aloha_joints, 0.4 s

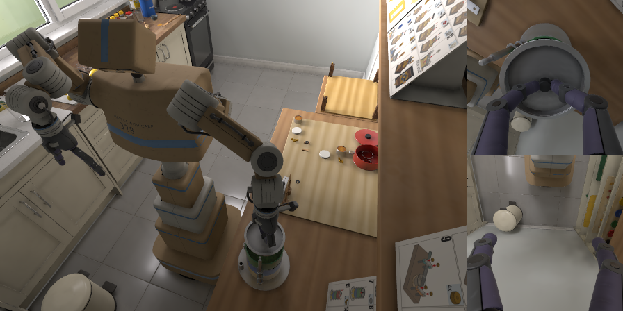R joints 153 -13 -123 72 -64 72 84, 345 -30 392, 0 0 -100, 0 100 0, 126, tips 0 -74 146, 0 74 147. L joints 135 5 115 102 51 37 16, 319 525 227, 0 0 -100, 80 59 0, 12, tips 0 14 145, 0 -14 146. Torso joints 576. Base. Camera 656 598 957, -62 -27 -74, -32 94 -7
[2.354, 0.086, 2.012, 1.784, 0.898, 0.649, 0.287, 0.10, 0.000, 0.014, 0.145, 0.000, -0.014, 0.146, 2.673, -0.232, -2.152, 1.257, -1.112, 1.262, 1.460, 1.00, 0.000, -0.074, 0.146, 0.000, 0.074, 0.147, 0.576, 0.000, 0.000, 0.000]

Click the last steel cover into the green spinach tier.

[2.243, 0.110, 2.056, 1.817, 0.870, 0.507, 0.261, 0.00, 0.000, 0.001, 0.140, 0.000, 0.004, 0.137, 2.674, -0.229, -2.149, 1.261, -1.114, 1.260, 1.461, 1.00, 0.000, -0.074, 0.146, 0.000, 0.074, 0.147, 0.576, 0.000, 0.000, 0.000]
